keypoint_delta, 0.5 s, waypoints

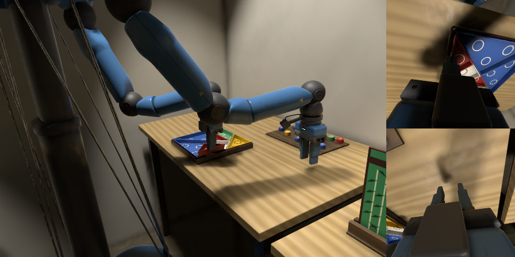R 352 430 841, 0 100 0, 31 0 -95, 35. L 33 424 995, -5 99 10, -44 -11 89, 2. Base. Camera 485, -3 33 94, 100 9 0

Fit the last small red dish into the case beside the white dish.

R500500500500500501501500501 L500522500502501496498499504 B500500500
